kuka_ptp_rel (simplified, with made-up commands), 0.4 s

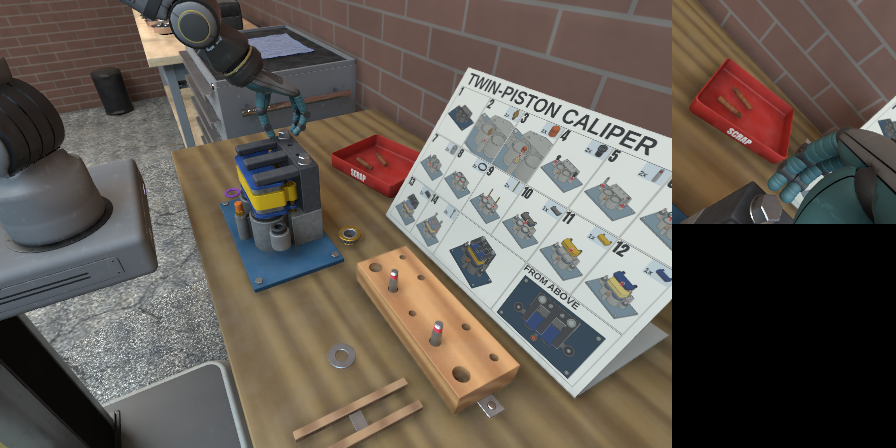R joints 39 -8 34 134 17 17 -16, 436 -9 178, -1 0 -100, 100 -5 -1, 29, tips 13 18 104, 20 60 106, 6 61 105. Torso joints 591. Base. Camera 252 -620 457, 33 72 -62, 90 -44 -3

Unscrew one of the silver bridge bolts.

PTP_REL {A1 32.71, A2 -18.33, A3 36.48, A4 -7.28, A5 -4.47, A6 15.83, A7 46.36}
GRIP(29.3)
